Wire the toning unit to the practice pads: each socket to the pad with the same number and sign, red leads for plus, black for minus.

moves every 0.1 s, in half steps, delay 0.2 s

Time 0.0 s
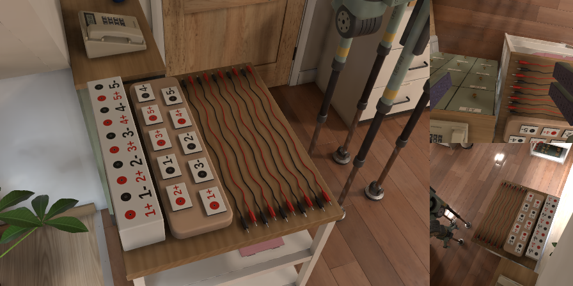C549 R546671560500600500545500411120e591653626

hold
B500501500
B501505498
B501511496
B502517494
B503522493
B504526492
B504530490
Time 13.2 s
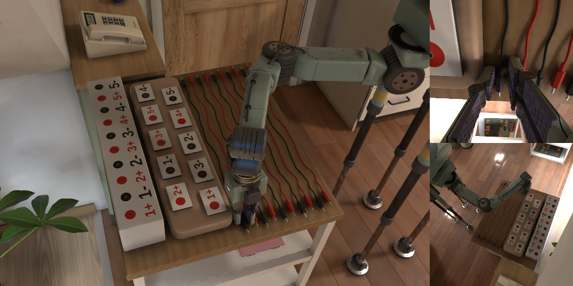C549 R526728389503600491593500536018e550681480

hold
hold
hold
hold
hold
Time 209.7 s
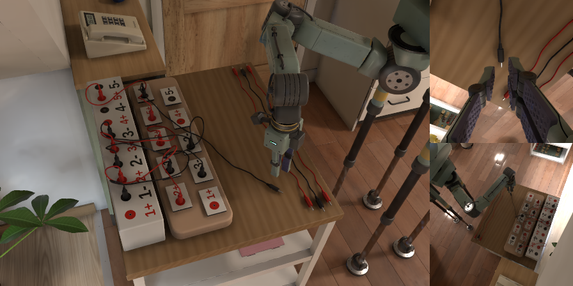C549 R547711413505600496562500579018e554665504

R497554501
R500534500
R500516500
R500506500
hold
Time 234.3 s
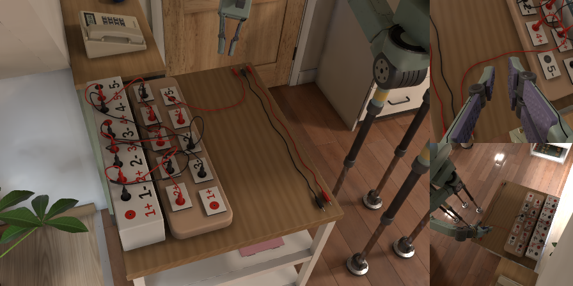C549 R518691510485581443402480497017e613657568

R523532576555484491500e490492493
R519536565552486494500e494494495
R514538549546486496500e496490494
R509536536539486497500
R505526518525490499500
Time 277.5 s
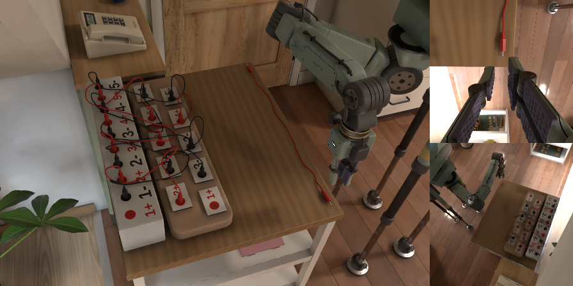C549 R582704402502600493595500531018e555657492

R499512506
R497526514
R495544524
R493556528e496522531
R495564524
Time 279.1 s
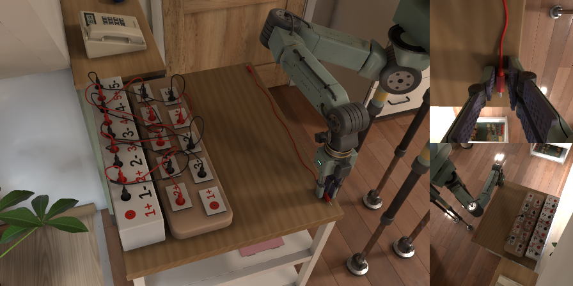C549 R581728409502600494595500531018e552668499

hold
hold
hold
R498504499
hold
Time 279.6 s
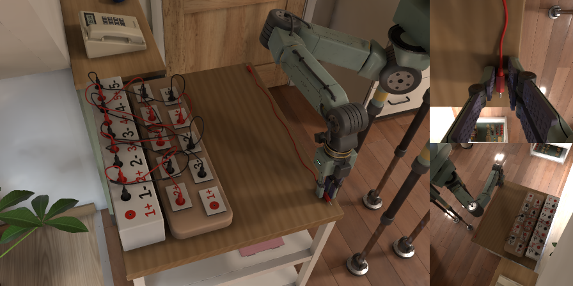C549 R581728409503600494595499531016e552668499

hold
hold
hold
hold
hold
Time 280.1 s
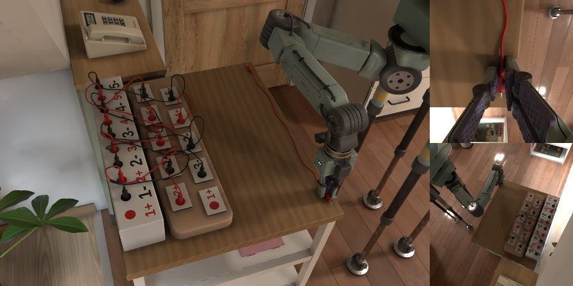C549 R581728409503600494595499531009e552668499

hold
R496496500500498504500
R494484504500494509500
R486460506503486517500
R473434509507474530500
R457422506513464537500e519432483
R446424501515458538500e522434486
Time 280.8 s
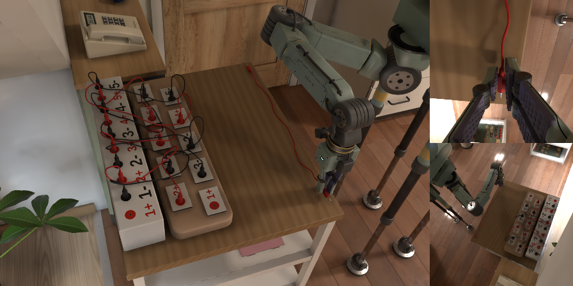C549 R579722410494600495592507538009e553665499

R437432496515456534500e520448490
R435442493517454528500e515464492
R434450490521452526500e512474490
R437460487524452525500e510478489
R440466486524452525500e505486489
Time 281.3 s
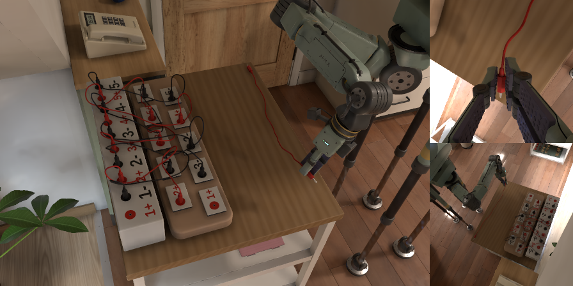C549 R564704410466594500565523572009e558651496

R442472487524452525500e493510488
R443478485523454527500e493512492
R443480485521454530500
R445482484520456532500
R446484483518456536500e494514508
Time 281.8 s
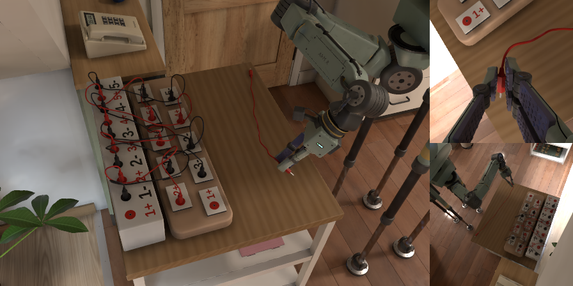C549 R548697406445584500524515596009e558650493

R443490481515458538500e491522514
R439496479510462543500e489530523
R437498478505466545500e488536525
R435506473501468549500e482552527
R429518472493474552500e481564524
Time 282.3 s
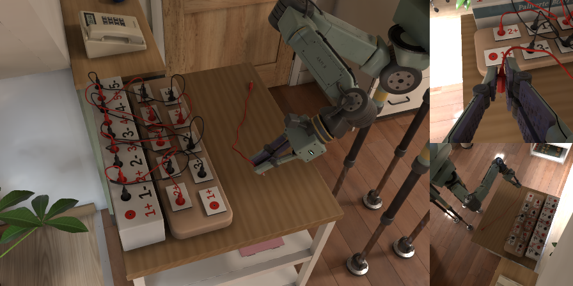C549 R533693401422561486484502599009e557653496

R427532471485482553500e482564514
R439546475483490549500
R454558480482496542500
R475558488484498528500
R487548496491498514500
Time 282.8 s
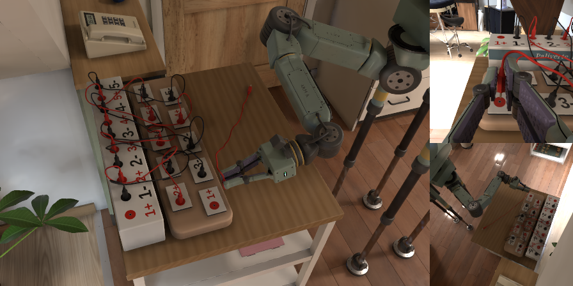C549 R515700394407520470468498595009e552667499

R495530497
hold
hold
hold
hold
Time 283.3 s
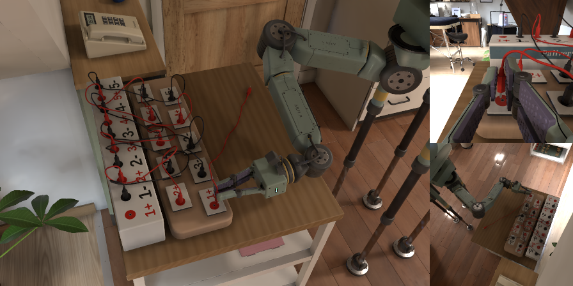C549 R512709393406510468468500595009e550676497

hold
R500502500
R499506502504500502500
R497510501505500503500
R496510500505500504500
R496508500
R496508500
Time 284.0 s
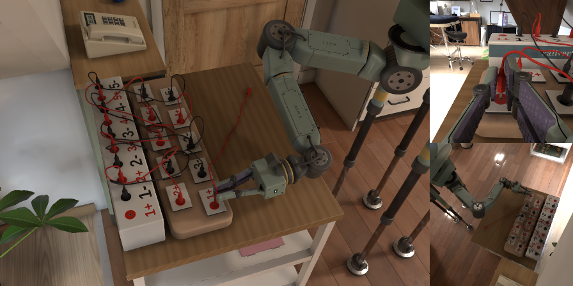C549 R512710393406509468468497595009e550676496

R496506500
R498506499
R500506500
R500510500
R500514500
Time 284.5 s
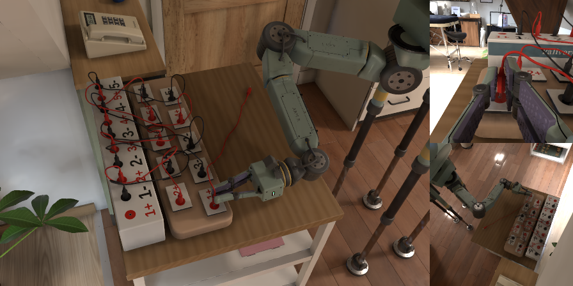C549 R511712393406508468468496595009e550677496

R502514501
R500514500
R500516500502500496500
R500518500503500495500
R499522502
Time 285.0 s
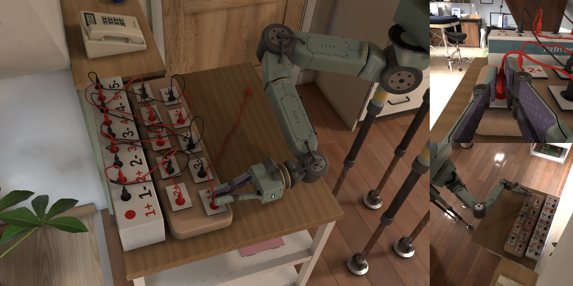C549 R511714393406507468468497595009e550678495

R499524502503500493500
R498522499
R498526499504502493500
R498530499
R497536501504500491500
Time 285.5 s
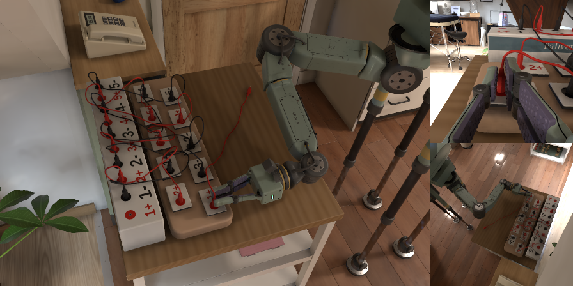C549 R511715393406509468468497595009e550679495

R497540501
R497544501505500489500
R496546500
R496544500
R496504498501500498500
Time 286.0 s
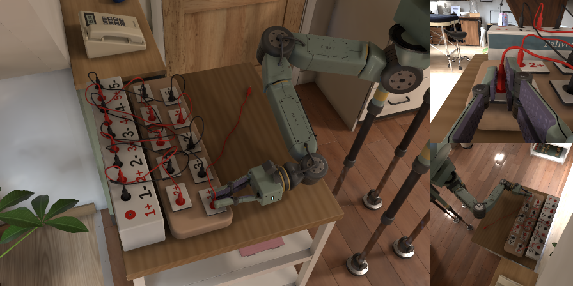C549 R511717393406508468468497595010e550680495

hold
R496504498499500497500
hold
hold
hold
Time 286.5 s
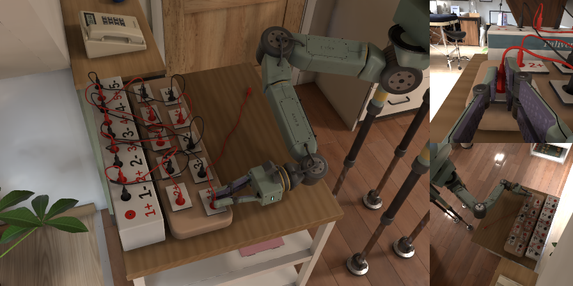C549 R511717393405508468468497595009e550680495

R496500498
R496496498
hold
hold
R500500500500500500500
hold
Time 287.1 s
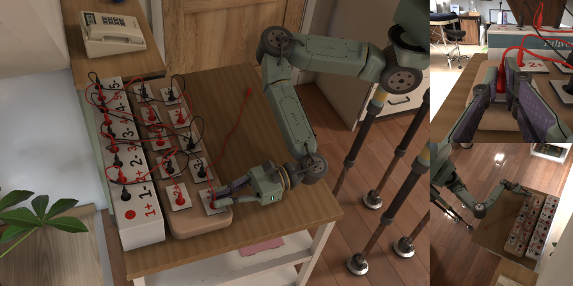C549 R511717393406509468468497595009e550680495

hold
hold
hold
R500500500499500502500e502474492
Re504456482
R500500500500500500510e506456478
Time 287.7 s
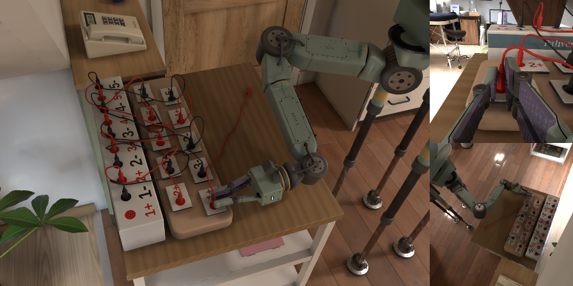C549 R511717393406509468468497595009e550680495

R498498499500500500508e504468487
R498496499
hold
hold
R502500501
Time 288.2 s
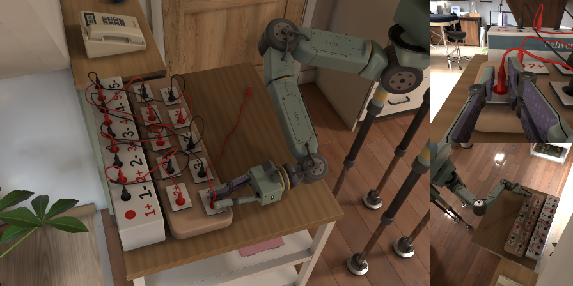C549 R511716393406508468468497595017e551671492

R504500500
R519492507500498500500
R535482515501494498500
R541470526500480496500
R535462533499462493500
R529456541500450491500e553448652
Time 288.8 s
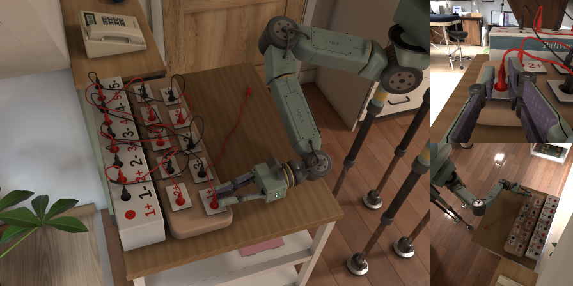C549 R515714394406509466466497594017e551669494

R526454546503444490500e574448667
R523458553505444489500
R521462561505444489500
R518466569506444487500
R515468579509444486500
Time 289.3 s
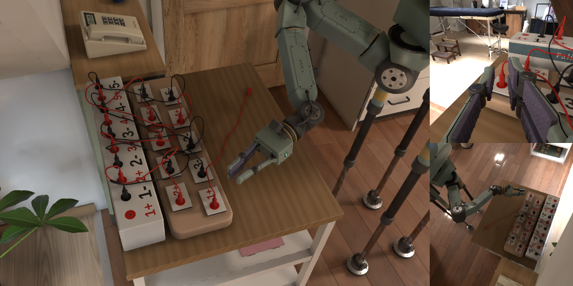C549 R522704405429517432431500572017e566656529

R514470589513446486500
R514472600519448485500
R514476613524452483500
R516478619528456484500
R514482627534464485500e540496519
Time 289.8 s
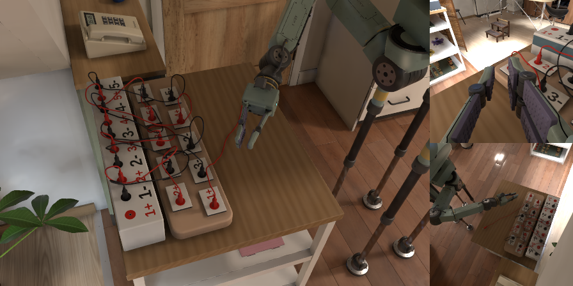C549 R527696426470532410406505533017e591655556

R512490630540472486500e526512519
R511498632548482488500e520518519
R512502630553488492500e516510512
R510506625554494495500e514504509
R509508622557498497500e511500505
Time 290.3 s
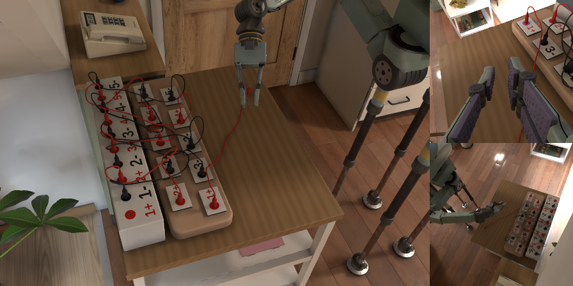C549 R531692459501562421401512508017e602655562

R508512615558502499500e505502503
R509516609558504499500e501506503
R507520605558506499500e502498501
R506524601557508501500e501494498
R505528587553508501500e506476492
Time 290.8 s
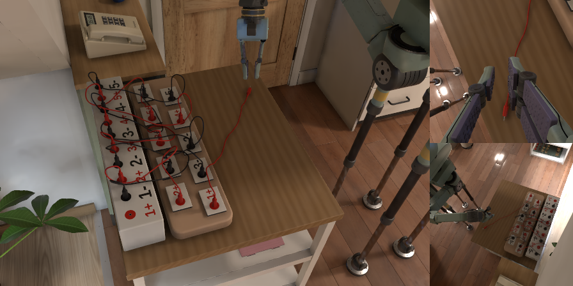C549 R535694489503591459401509513017e605656564

R504532573548508501500e503478490
R503530548538506500500e494494495
R500524527524504501500e486508497
R499514511513504500500e489508499
Re494504499
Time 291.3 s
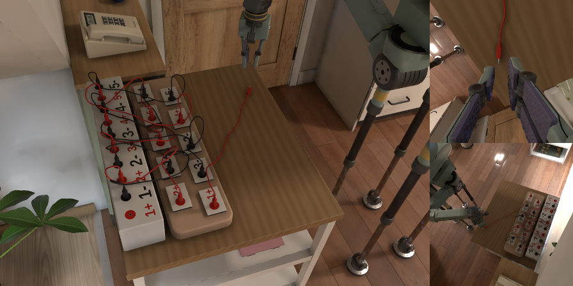C549 R536701509501600501402501522017e606653563

hold
R500500500
R500502500
R500510496
R502524487
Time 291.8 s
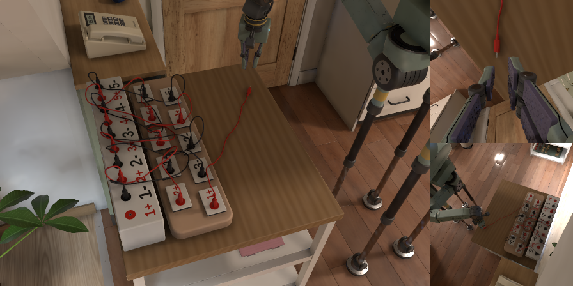C549 R536703511501600507403500523017e605654563

R502540481498502499500
R502556477498504499500
R502566477497504501500
R501568480497504501500
R502564487
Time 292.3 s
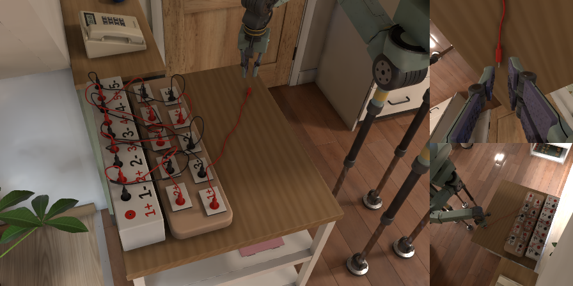C549 R537711507502600506403500525018e602657563

R501558494498502499500
R501542498
R500528500
R500514500
hold
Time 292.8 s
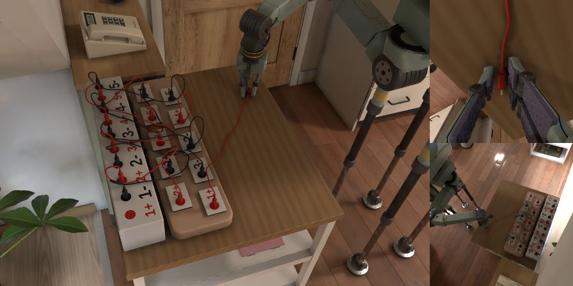C549 R537727504502600505404501527017e600664565

hold
R500506500500500500482
hold
hold
hold
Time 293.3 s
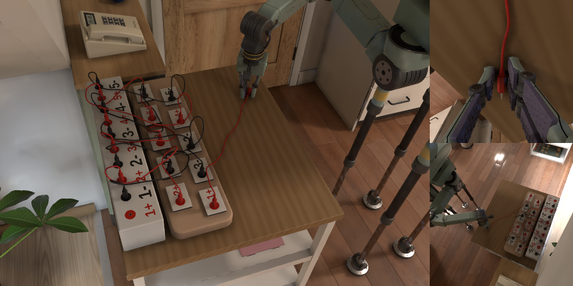C549 R537728504501600504404500527017e600665565

hold
hold
hold
hold
hold
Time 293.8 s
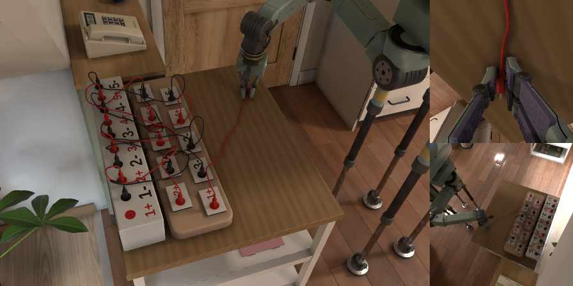C549 R536728504500600504404499527011e600665565

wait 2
R502498496499496497500
R502488492495490496500
R497472483488476492500
R492458471481462489500
R488454461477452484500
R484456455477450482500
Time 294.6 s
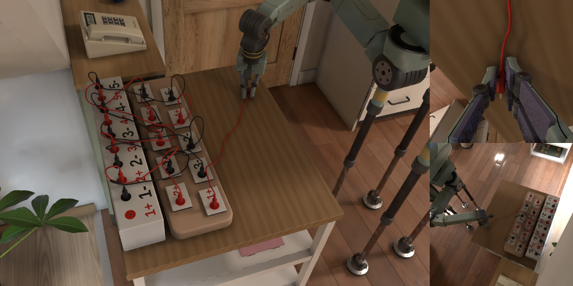C549 R536725502503600501402503519010e599666565

R483458447477450480500
R481460442477450478500e433492450
R477460438476454475500e427480436
R473458431476456473500e422476422
R467454417471462468500e419490411
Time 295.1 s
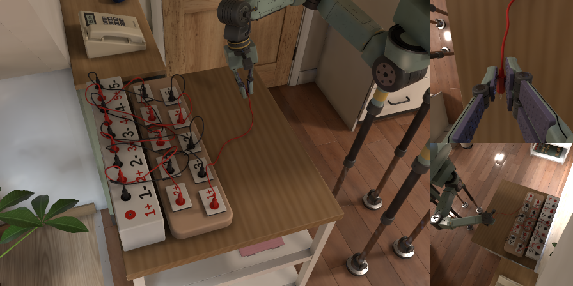C549 R532714490524596485406519472010e586669557

R460450403466470465500e416492394
R457450392460486467500e425512399
R455454391457504470500e442536418
R457460397454522475500e460546449
R458466404456534481500e479546479
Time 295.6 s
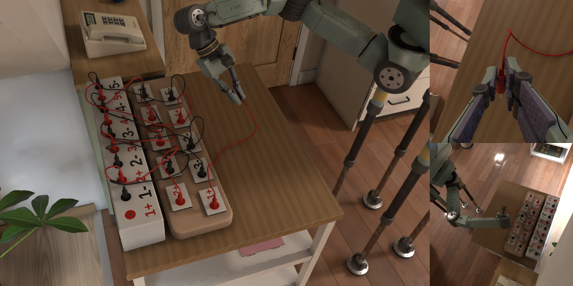C549 R523701467555578471426529439010e565666533

R462470413457540488500e497544510
R466474419459544493500
R466478423462548497500
R466480428464550500500
R466482428464552505500
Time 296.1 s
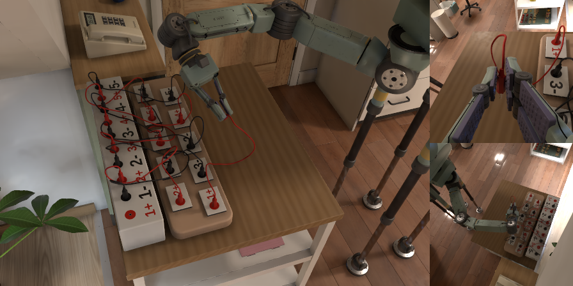C549 R513692442551551431415518450010e559677527

R466482428467554508500
R467482431471554510500
R468482429472556513500e525522536
R466484428475558515500
R466486428480558515500
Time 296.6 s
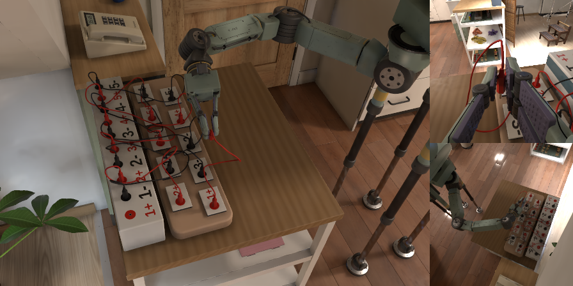C549 R504688422513528405401504488010e564688537

R466488423484556514500
R466490419487558514500
R465490416489558513500e484330414
R461490415490560511500e482330369
R450496416495564506500e477380342
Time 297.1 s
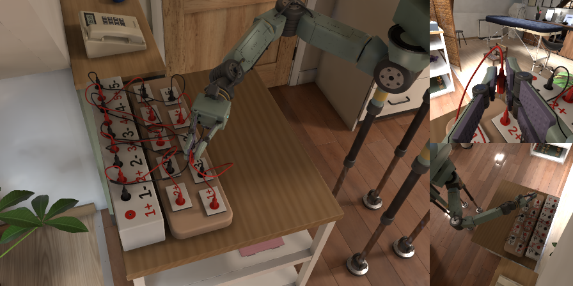C549 R494685402463510408407493536010e564677536

R443500417496564500500e470448338
R436512418495562496500e461514343
R427526422495560491500e462556346
R426546455495556488500e472570371
R436556500495546488500e486556415
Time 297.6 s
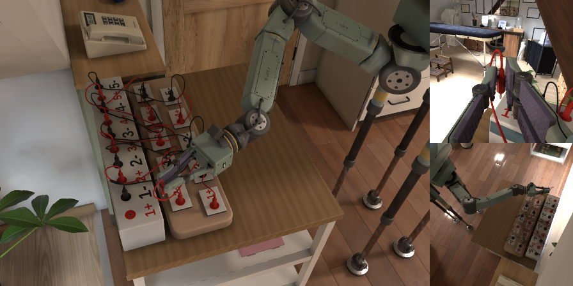C549 R481684379421503439439493579010e556655498

R454546526495528493500
R472530531496512498500
R487516523498504499500
R495506511
hold
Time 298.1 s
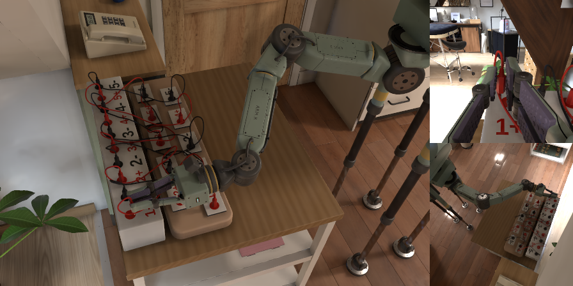C549 R466695376406507467467500595010e552668479

hold
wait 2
R497504501504500502500
R495510502505500504500
R495512502505500504500
R496510500504500502500
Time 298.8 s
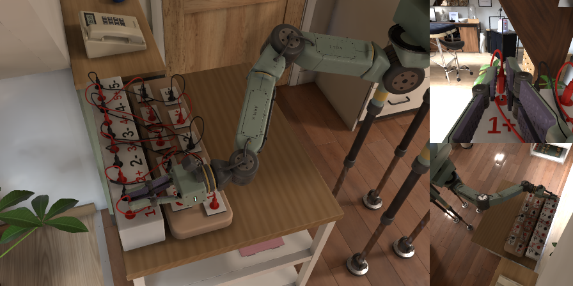C549 R465696378406507468468499595010e552668480

R496506500
R496506498
R496506498
R498508499
R500510500
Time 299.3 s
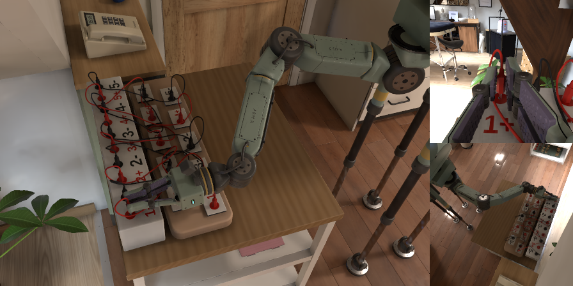C549 R464698378405507468468496595010e551670479

R500512500
R502512501
R500516500
R500518500
R500518500502500496500
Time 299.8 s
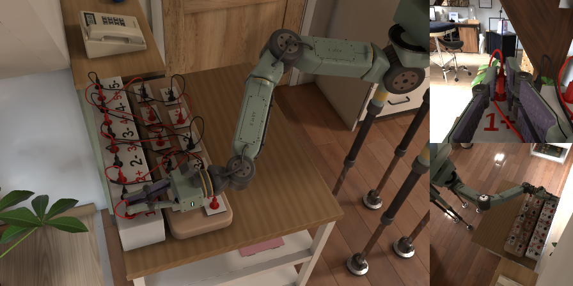C549 R464700377405506468468497595010e551671479

R500522500503500495500
R497526501503500493500
R497530501502500492500
R498530499502500492500
R498532499504500493500
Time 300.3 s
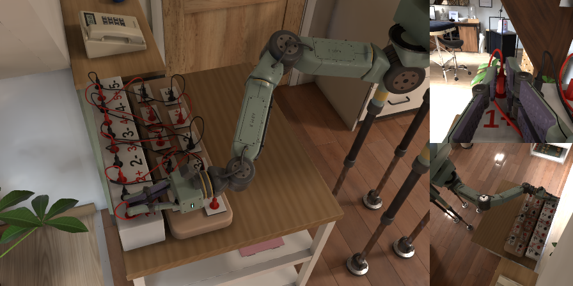C549 R464701377405506468468496595010e551672478

R498536499
R498540499504500491500
R498544499
R496550498
R496552498503500490500
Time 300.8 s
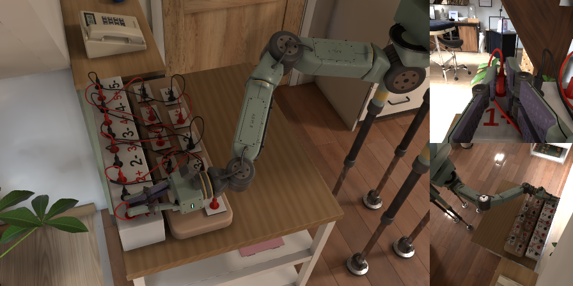C549 R464702377405507468468496595011e551673478

R498552499
R498550499
R496508498500500500500
R495508497501500498500
hold
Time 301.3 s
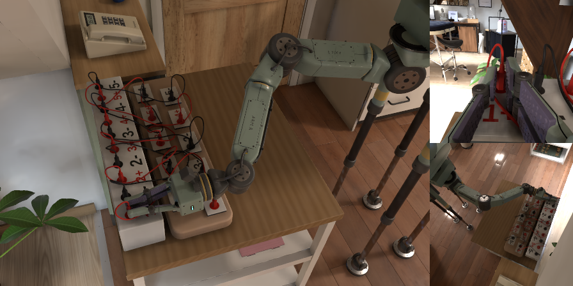C549 R463703377405506468468496595011e551674478

hold
hold
hold
R498502499500500500500
hold
hold
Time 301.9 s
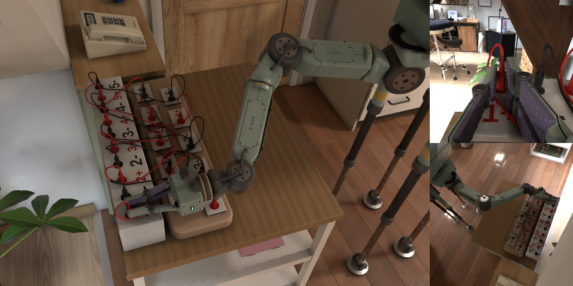C549 R463703377405506469468496595010e551674478

hold
hold
R500502500
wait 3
R498502499500500500534
R498506499
R496508498499500497500
hold
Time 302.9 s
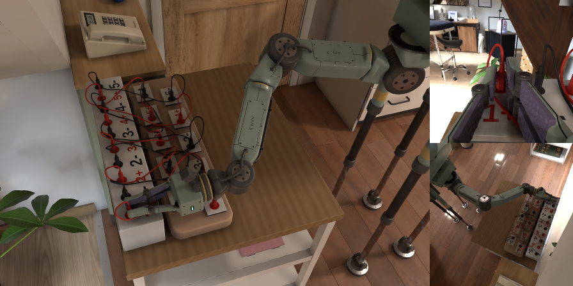C549 R463703377405506469468496595014e551674478

R496508503501500498500
hold
hold
hold
hold
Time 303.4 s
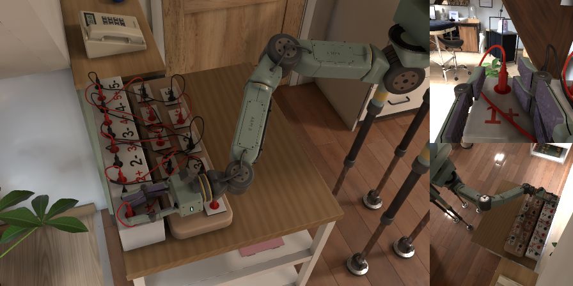C549 R463703377405506468468496595043e551674478

R503506504
R512504508
R531498515
R553482524499500497500
R573454533498500495500
R580432541497502492500
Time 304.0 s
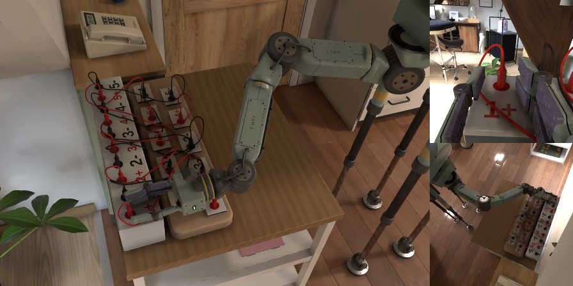C549 R466703378405506468468496595044e551673480

R577422548501510489500e515448552
R574420554504520487500e509474545
R571424559509528486500e507484523
R571426564510532485500e505486513
R573428569506528487500e510476516
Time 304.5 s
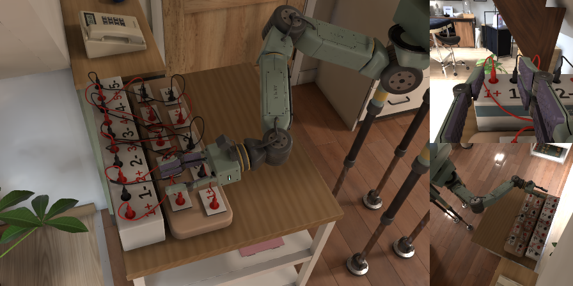C549 R485687389404513474473498596045e553662493

R571436568501518489500
R565448563496506494500
R552458552493500497500
R535472537495498497500
R523482522496498498500
